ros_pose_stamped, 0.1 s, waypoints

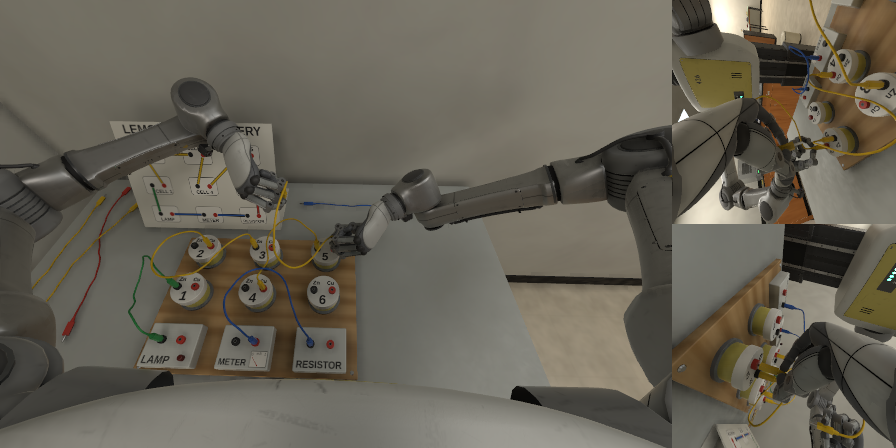R 443 25 119, 16 89 -42, -99 17 -1, 0, tips 18 41 123, 20 61 124, 6 47 80, -11 44 71. L 480 125 227, 11 -74 -67, 99 15 0, 0, tips 18 -41 122, 20 -63 124, 7 -49 68, -11 -47 60. Base. Camera 130 3 616, 59 2 -81, 4 -100 0
right_pose: {position: {x: 0.4434, y: 0.0251, z: 0.1185}, orientation: {x: -0.545, y: 0.644, z: 0.344, w: 0.413}}
right_gripper: {position: 0.0000}
right_thumb: {thumb_x: 0.0180, thumb_y: 0.0408, thumb_z: 0.1227}
right_index: {index_x: 0.0195, index_y: 0.0607, index_z: 0.1241}
right_middle: {middle_x: 0.0063, middle_y: 0.0468, middle_z: 0.0796}
right_ring: {ring_x: -0.0111, ring_y: 0.0439, ring_z: 0.0709}
left_pose: {position: {x: 0.4799, y: 0.1248, z: 0.2273}, orientation: {x: 0.596, y: 0.692, z: -0.267, w: 0.307}}
left_gripper: {position: 0.0000}
left_thumb: {thumb_x: 0.0181, thumb_y: -0.0406, thumb_z: 0.1216}
left_index: {index_x: 0.0202, index_y: -0.0629, index_z: 0.1236}
left_middle: {middle_x: 0.0070, middle_y: -0.0487, middle_z: 0.0676}
left_ring: {ring_x: -0.0109, ring_y: -0.0469, ring_z: 0.0604}
base: {forward: 0.0000, left: 0.0000, turn_left: 0.000}

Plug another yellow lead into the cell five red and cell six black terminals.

right_pose: {position: {x: 0.4430, y: 0.0246, z: 0.1188}, orientation: {x: -0.545, y: 0.644, z: 0.344, w: 0.413}}
right_thumb: {thumb_x: 0.0198, thumb_y: 0.0518, thumb_z: 0.1188}
right_index: {index_x: 0.0213, index_y: 0.0502, index_z: 0.1195}
right_middle: {middle_x: 0.0064, middle_y: 0.0466, middle_z: 0.0760}
right_ring: {ring_x: -0.0111, ring_y: 0.0439, ring_z: 0.0679}
left_pose: {position: {x: 0.4798, y: 0.1249, z: 0.2273}, orientation: {x: 0.596, y: 0.692, z: -0.268, w: 0.307}}
left_gripper: {position: 0.0004}
left_thumb: {thumb_x: 0.0221, thumb_y: -0.0506, thumb_z: 0.1186}
left_index: {index_x: 0.0217, index_y: -0.0500, index_z: 0.1166}
left_middle: {middle_x: 0.0070, middle_y: -0.0492, middle_z: 0.0679}
base: {forward: 0.0007, left: -0.0008, turn_left: 0.001}
